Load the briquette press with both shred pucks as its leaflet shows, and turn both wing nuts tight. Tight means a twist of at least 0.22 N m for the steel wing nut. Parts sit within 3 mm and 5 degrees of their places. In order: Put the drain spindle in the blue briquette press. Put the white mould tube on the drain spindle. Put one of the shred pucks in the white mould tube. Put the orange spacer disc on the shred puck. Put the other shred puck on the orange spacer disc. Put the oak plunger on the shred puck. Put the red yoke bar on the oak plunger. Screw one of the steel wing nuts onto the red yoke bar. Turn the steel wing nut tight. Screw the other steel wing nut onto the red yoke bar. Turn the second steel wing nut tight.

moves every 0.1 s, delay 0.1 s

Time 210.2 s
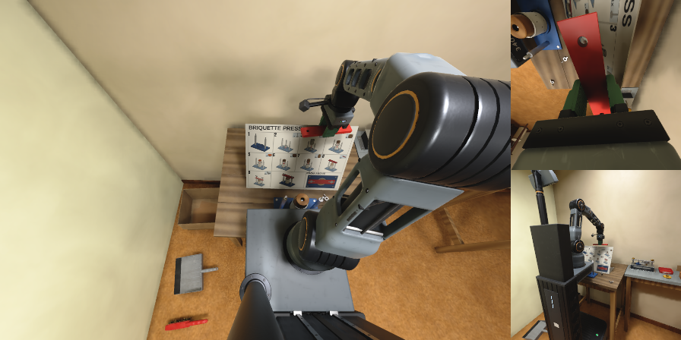C562 R561622350500600500489500599034e544534276 E500562

R498530488500501500500
R499518496
R500505499
hold
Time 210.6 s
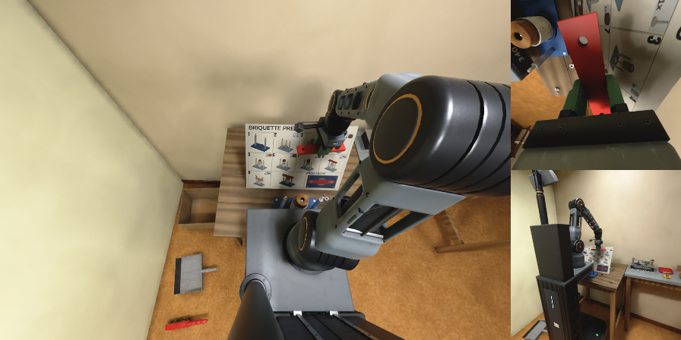C562 R559634343500600500491500600034e544534275 E500562

hold
hold
hold
B497500500
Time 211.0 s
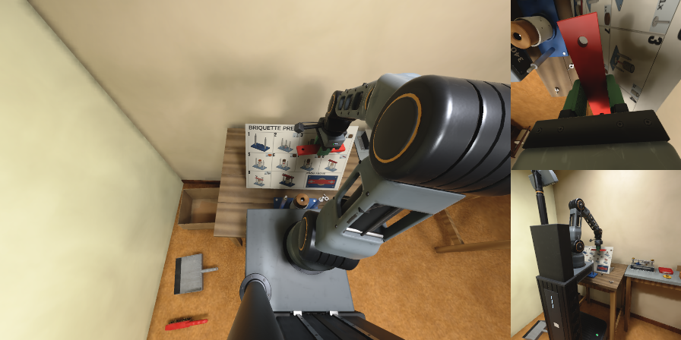C562 R560634343500600500491500600034e544534276 E500562

B486500500
B472500500
B459500499
B450500499
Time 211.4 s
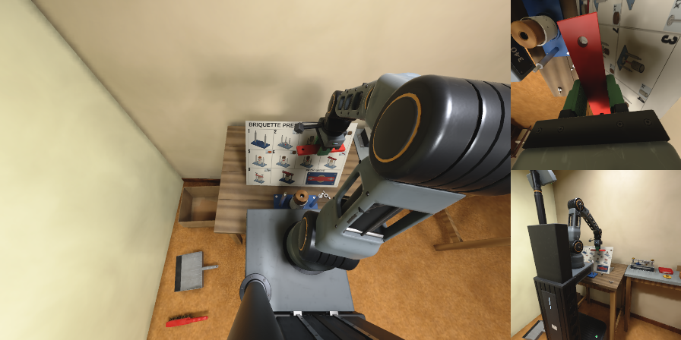C562 R560634343500600500491500600034e544534275 E500562

B444500499
B443500499
B446500499
B453500500
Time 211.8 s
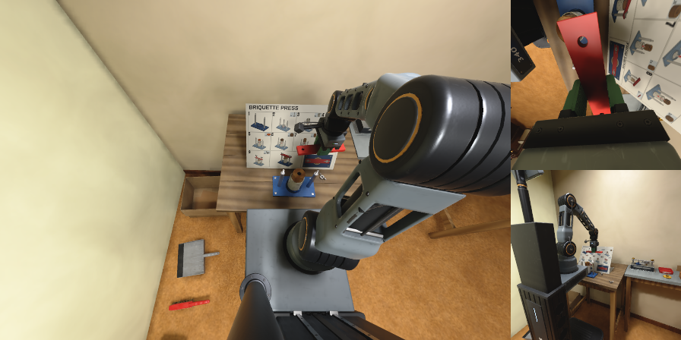C562 R560634343500600500491500600034e544534276 E500562

B463500500
B476500500
hold
R500500502499500500500
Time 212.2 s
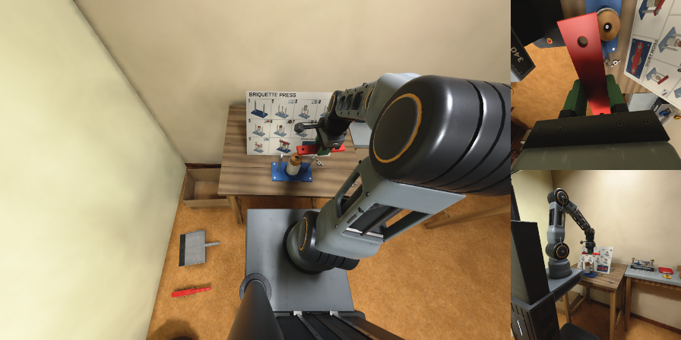C562 R560634343500600501491499600034e544534277 E500562

hold
hold
R499500497
R494509488500504500500
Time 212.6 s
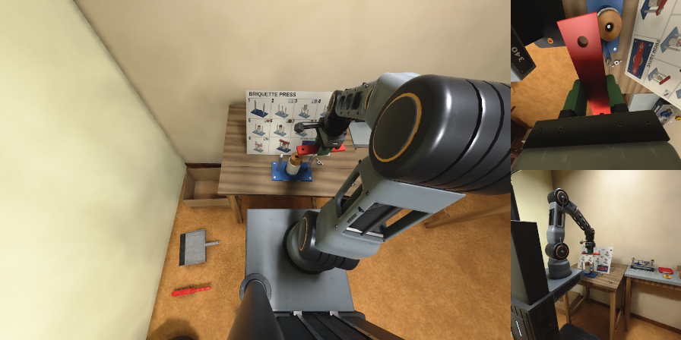C562 R559634343500600500491500600034e544534276 E500562

R488517477500507500500
R486520472500508500500
R487520475500507501500
R492518485500504501500
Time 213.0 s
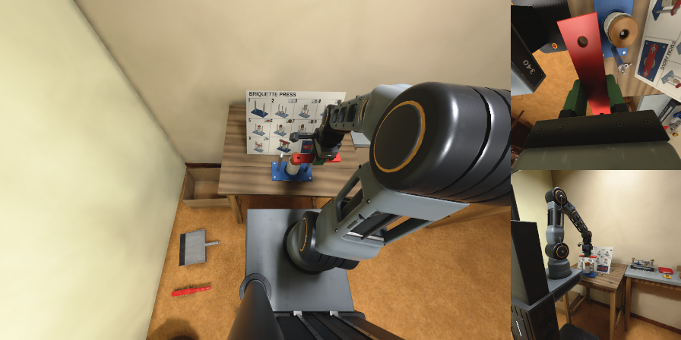C562 R555640335501600500499500600034e544534273 E500562

R497515494500502500500
R499508498
R500502499
hold
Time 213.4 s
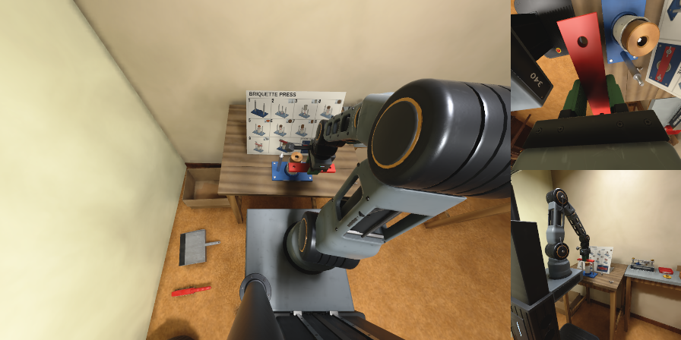C562 R553647330500600500504500600034e544534275 E500562

hold
hold
hold
hold
R495500512
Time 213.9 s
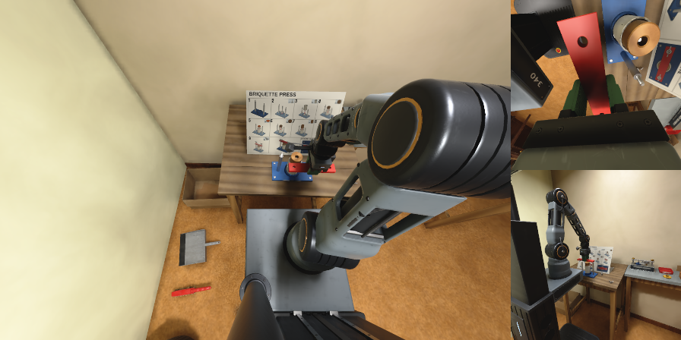C562 R553647330500600500504500600034e544534275 E500562

R490502524
R489503529
R489502529
R489502527
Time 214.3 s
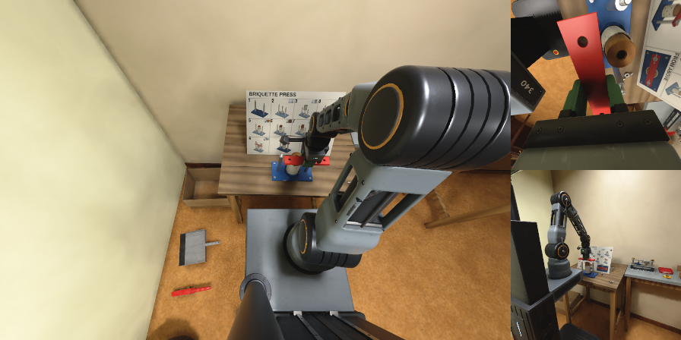C562 R549648340500600499504501600034e544535282 E500562

R490502525
R492502519
R495503512
R498507506500500500500
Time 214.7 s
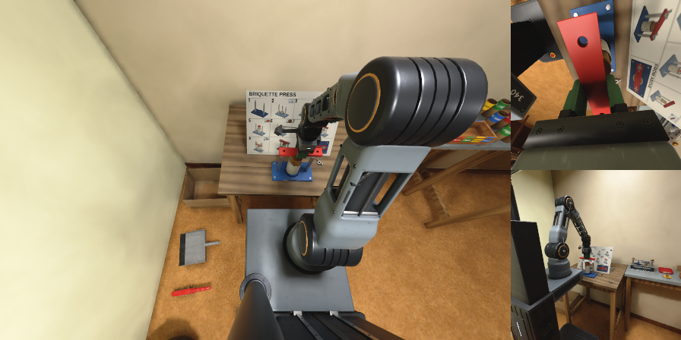C562 R545649350500600500504500600034e543538291 E500562

R499510502
R500512500
R500513500
R501512500
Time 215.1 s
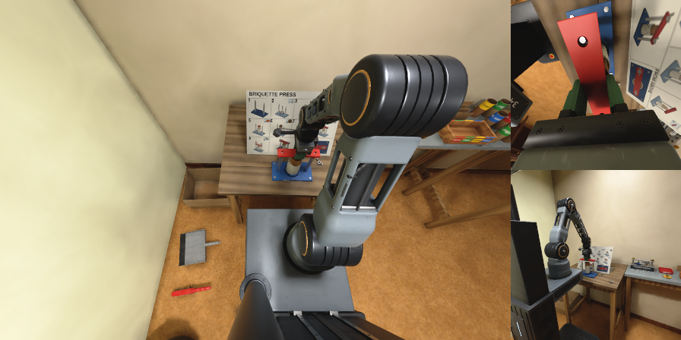C562 R545654351500600499504501600034e543540295 E500562

R500510500
R500506500
hold
hold
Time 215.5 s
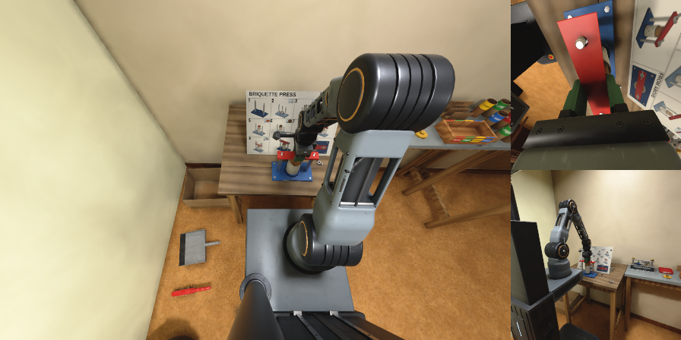C562 R545658351500600500504500600034e543541299 E500562

R500501500500500500510
hold
hold
hold
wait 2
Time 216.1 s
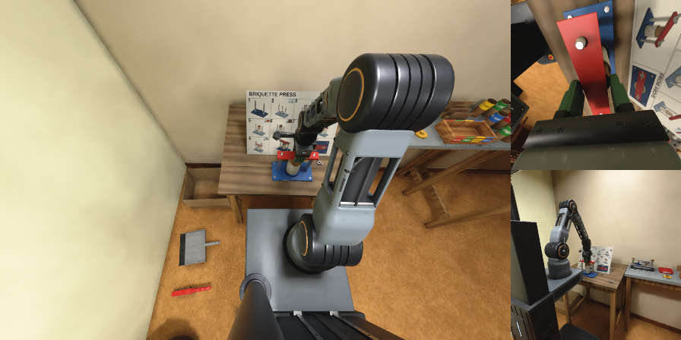C562 R545658351500600500504500600044e543541299 E500562

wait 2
R505489499500494500500
R510478497500487500500
R518480495500477500500
R524487494500469500500
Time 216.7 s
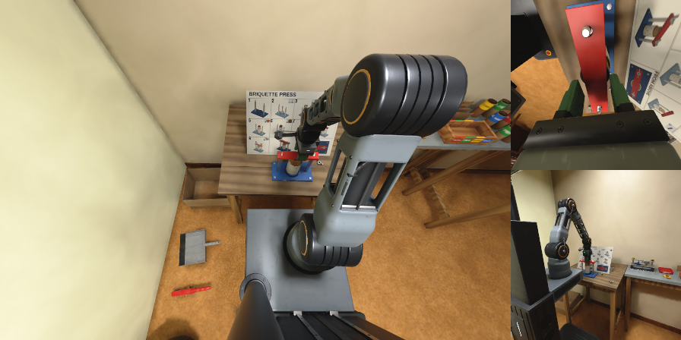C562 R547653350500600500494500600044e543540295 E500562

R527490494500465500500
R527490493500464500500
R527490493500464500500
R527490494500464499500
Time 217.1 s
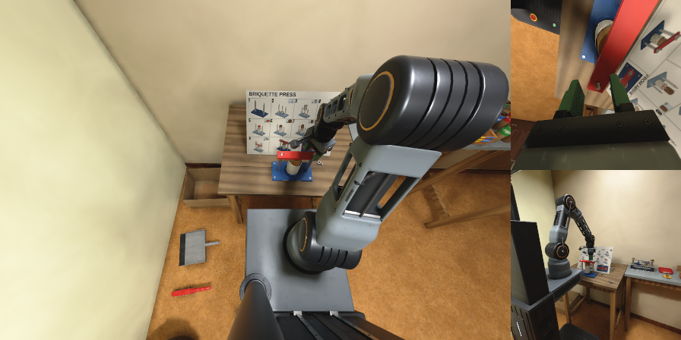C562 R558648347500600500446500584044e547538289 E500562

R528490494500464499500
R527491493500464500500
R527495493500464500500
R527499494500464499500
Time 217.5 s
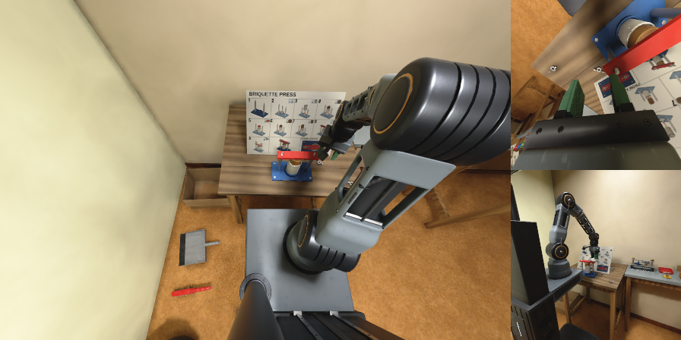C562 R570644344500600500410500543044e550536285 E500562

R527506493499464499500
R527512493499464500500
R528519493500464500500
R528524493501464499500
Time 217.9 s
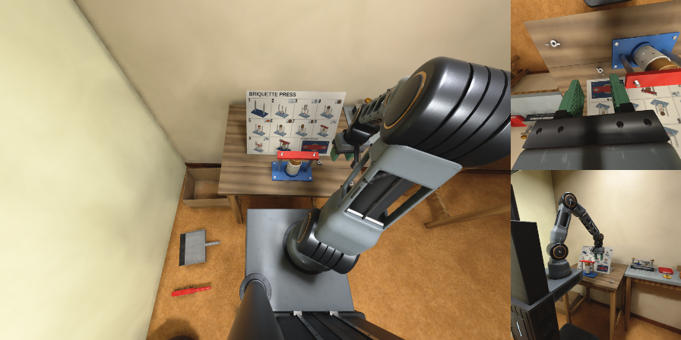C562 R583646341500600500401500489044e554538287 E500562

R527528493500464499500
R527529493500463500500
R528529493500463500500
R528529493500463499500
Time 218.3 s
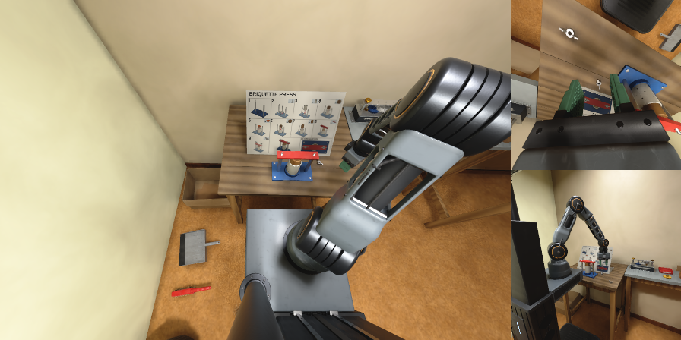C562 R595658338499600500421500438044e564543294 E500562

R528529493500463499500
R527529493500464499500
R523527494500469500500
R518525496500476500500
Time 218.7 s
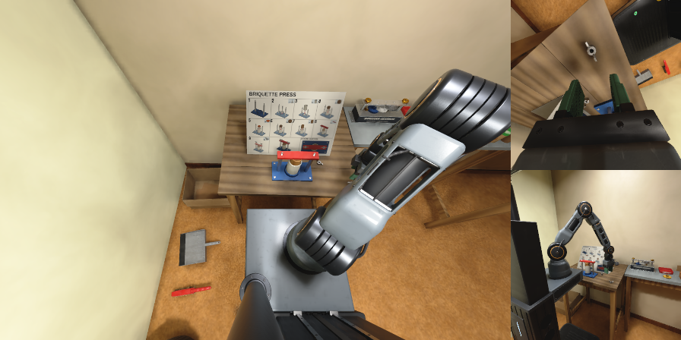C562 R607671335500600500466500406044e575551300 E500562

R510521498500487499500
R503516499
R499508500
R499502500501500500500
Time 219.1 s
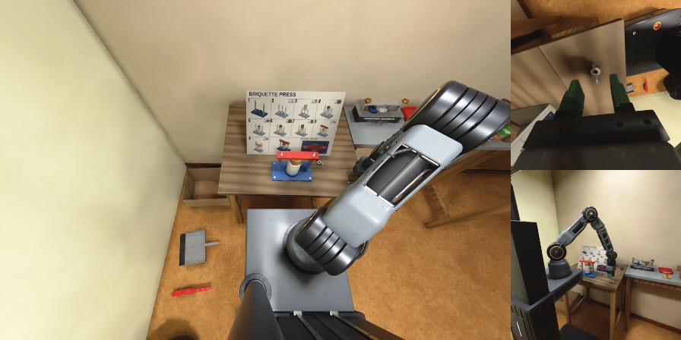C562 R612681333500600499488499401044e582557304 E500562

hold
hold
hold
hold
hold
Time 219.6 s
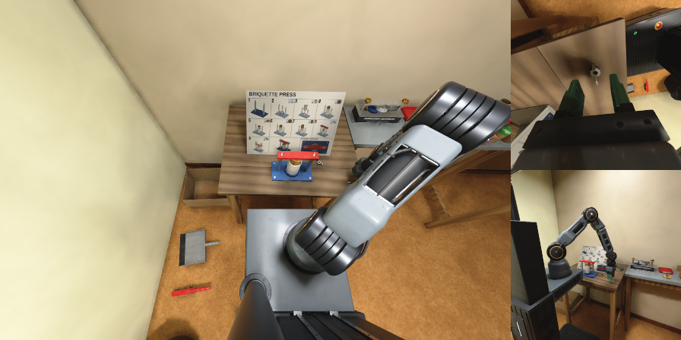C562 R612681333500600500488500401044e582558304 E500562

R501511501499500500478
R501521501
R501520501
R500514500
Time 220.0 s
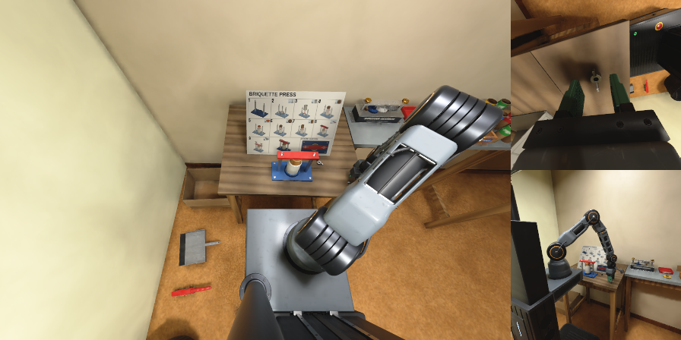C562 R612687334500600499488499401044e584561306 E500562

R500507500
hold
R500500500
hold
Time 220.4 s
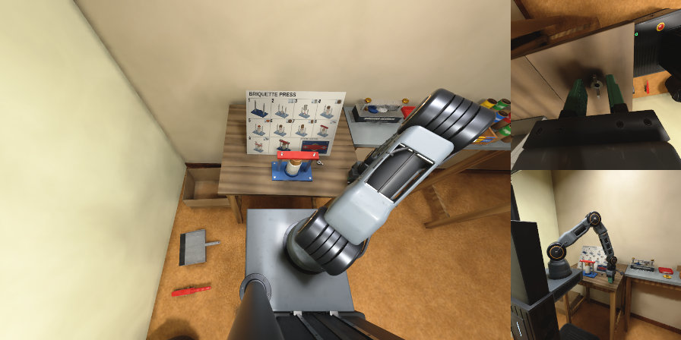C562 R613690334500600499488499401028e586564307 E500562

hold
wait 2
R500500500500499500478
hold
R500500500500500500500
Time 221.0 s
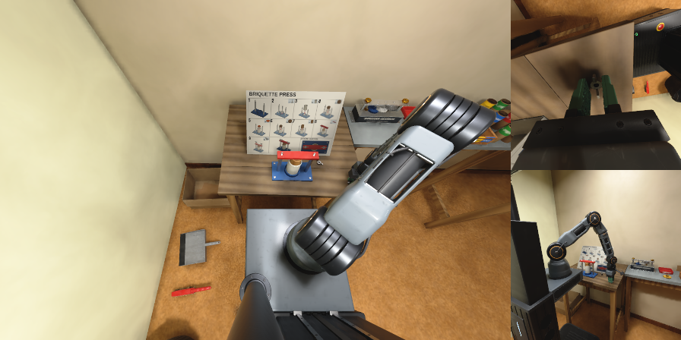C562 R613690334500600499489499401022e586564307 E500562

hold
hold
hold
hold
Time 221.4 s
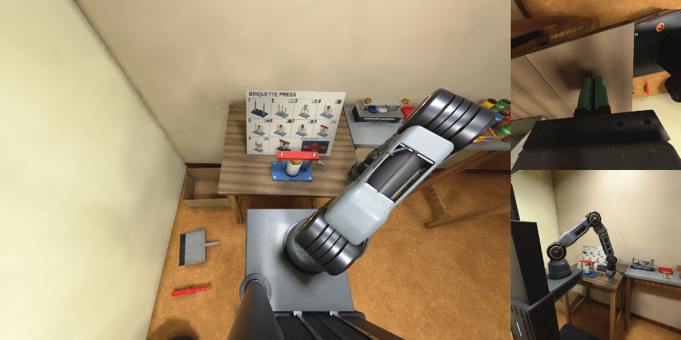C562 R613690334500600499489499401004e586564307 E500562

hold
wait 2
R500484500
R499468500
R494458501500498500500
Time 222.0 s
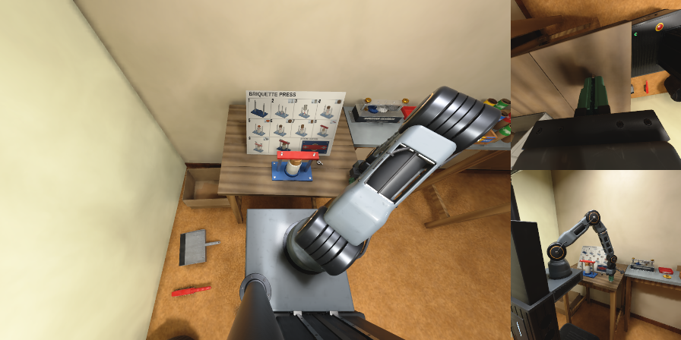C562 R613685334500600500489500401003e584562306 E500562

R488455503500497500500
R482456506500495500500
R475459507500492501500
R468465508500490501500
